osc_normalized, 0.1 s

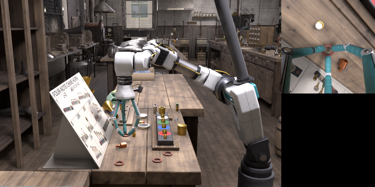R 619 145 40, 0 0 -100, -17 99 0, 20, tips 0 -15 198, 14 8 198, -15 9 198. Base. Camera 586 1353 471, -2 -98 -22, -100 3 -1

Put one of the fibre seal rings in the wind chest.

[-0.002, -0.002, 0.008, 0.000, 0.000, 0.000, 0.94, 0.000, 0.009, -0.003, -0.010, -0.006, -0.003, 0.009, -0.007, -0.003, 0.000, 0.000, 0.000]
